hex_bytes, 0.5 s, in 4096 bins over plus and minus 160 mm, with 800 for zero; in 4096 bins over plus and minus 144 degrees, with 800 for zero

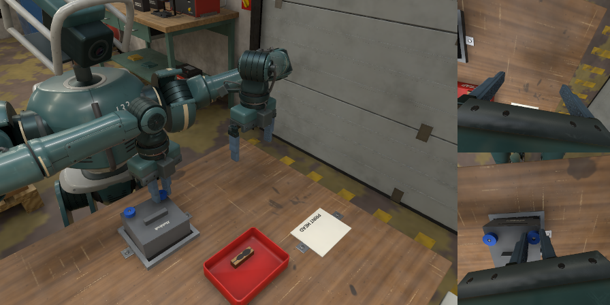R -158 507 534, 0 100 0, 62 -1 78, 23. L 59 451 649, 1 100 1, 73 -1 69, 110. Base. Camera 586, 0 59 81, 100 0 0

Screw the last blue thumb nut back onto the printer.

7FB80180F7FC7FBB87D6F800800800800800800000800800800
